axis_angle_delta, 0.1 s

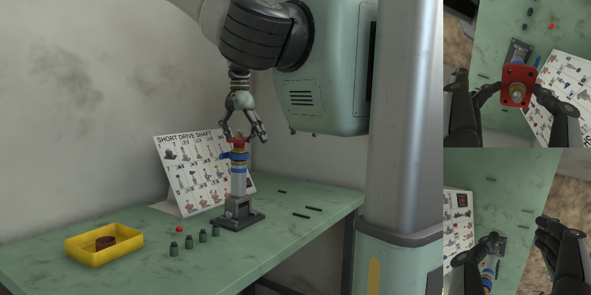R 457 -308 279, 0 0 -100, -85 -53 0, 63, tips 0 -41 144, 23 40 146, 0 40 146, -23 39 147. L 450 -9 279, 0 0 -100, 83 56 0, 49, tips 0 34 144, 23 -87 141, 0 -32 146, -23 -79 145. Base. Camera -437 635 423, 83 -54 -16, -55 -84 0

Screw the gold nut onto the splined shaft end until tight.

right position: 0.0 0.0 0.0; gripper: 6.4; thumb: 0.0 0.0 0.0; index: 0.0 0.0 0.0; middle: 0.0 0.0 0.0; ring: 0.0 0.0 0.0
left position: 0.1 0.0 0.0; rotation: 0.14 -0.25 0.96 0.8; gripper: 3.4; thumb: 0.0 -3.3 -1.2; index: 0.0 0.0 0.0; middle: 0.0 4.7 -2.2; ring: 0.0 0.0 0.0
